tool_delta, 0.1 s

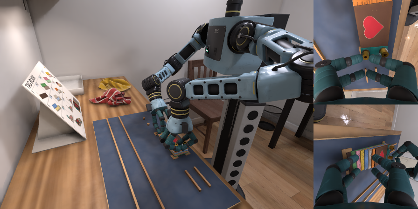R 43 396 588, 29 72 -63, 30 -70 -65, 29, tips 19 -23 131, 19 22 131, -19 22 131, -19 -22 131. L 85 391 450, 3 99 -11, 95 0 31, 10, tips 19 13 109, 19 -13 108, -19 -9 108, -19 8 108. Base. Camera 440, 1 43 90, 100 -2 0

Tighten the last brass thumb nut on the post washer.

R500500503499500500503t500498501i500500500m500500500r500498502 L502511500492500430503t500501500i500498500m500497500r500504500
